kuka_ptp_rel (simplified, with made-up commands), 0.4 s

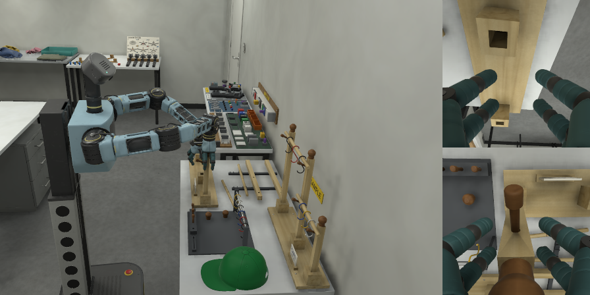R joints 98 4 -102 59 103 -85 -32, 551 -3 225, 0 1 -100, 9 100 1, 47, tips 19 -32 131, 19 31 131, -19 31 131, -19 -31 131. L joints 96 28 -116 80 86 -84 52, 535 222 134, 1 34 -94, -100 0 0, 39, tips 19 27 131, 19 -28 131, -19 -28 131, -19 28 131. Torso joints 702. Base. Camera 252 -1598 1060, 20 89 -42, 98 -20 5

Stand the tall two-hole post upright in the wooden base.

R: PTP_REL {A1 5.00, A2 -0.68, A3 4.16, A4 -2.55, A5 1.78, A6 -6.92, A7 -1.03}
R: GRIP(46.9)
L: PTP_REL {A1 0.11, A2 0.19, A3 -0.03, A4 0.48, A5 -0.09, A6 0.01, A7 0.29}
